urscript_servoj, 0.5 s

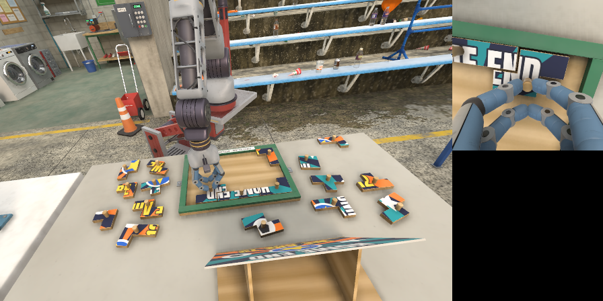R joints 61 36 117 5 25 66, 528 -428 846, 5 -2 -100, -65 -76 -2, 8, tips 19 -12 146, 18 12 146, -18 6 144, -18 -6 144. Torso joints 414. Base. Camera 872 -768 1335, -48 63 -61, 83 55 -8
servoj([1.0616, 0.6247, 2.0496, 0.0795, 0.4320, 1.1523])
rq_move(238)
set_thumb([0.019, -0.012, 0.146])
set_index([0.018, 0.012, 0.146])
set_middle([-0.018, 0.006, 0.144])
set_ring([-0.018, -0.006, 0.144])
set_torso([0.414])
set_base([0.000, 0.000, 0.0000])

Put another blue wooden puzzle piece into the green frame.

servoj([1.0565, 0.6281, 2.0427, 0.0786, 0.4343, 1.1581])
rq_move(232)
set_thumb([0.019, -0.013, 0.146])
set_index([0.018, 0.014, 0.146])
set_middle([-0.018, 0.007, 0.144])
set_ring([-0.018, -0.007, 0.144])
